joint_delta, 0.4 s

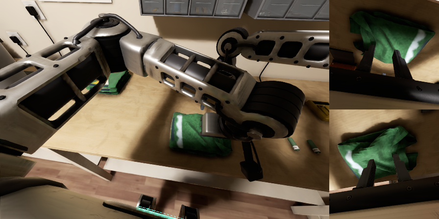R joints 100 26 -102 94 -75 85 61, 431 -86 112, -12 -1 -99, 7 -100 0, 37. L joints 95 -6 -93 109 -105 95 118, 317 -91 113, 35 3 -94, -7 100 0, 37. Torso joints 437. Base. Head 12 49. Camera 116 16 427, 64 14 -76, 21 -98 0

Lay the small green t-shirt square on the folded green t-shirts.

R486431505460499491528497 L493571488583490495515497 B500500500 E500500
